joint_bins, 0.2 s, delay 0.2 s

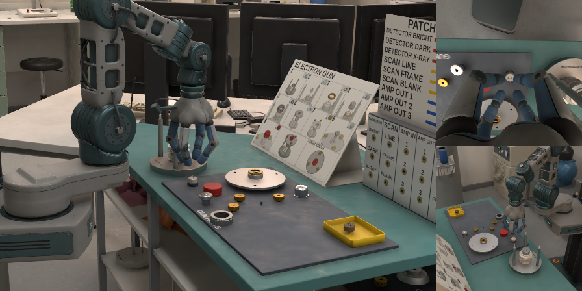R joints -27 -6 -7 131 0 55 -28, 427 218 87, 0 0 -100, 48 87 0, 31, tips 0 -25 157, 25 0 158, 0 25 158, -25 0 157. Torso joints 586. Base. Camera 217 -1446 625, 16 94 -29, 99 -16 2

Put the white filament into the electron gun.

128 129 138 135 128 111 131 49 128 128 128 128 128 128 128 128 128 128 128 128 128 128 128 128
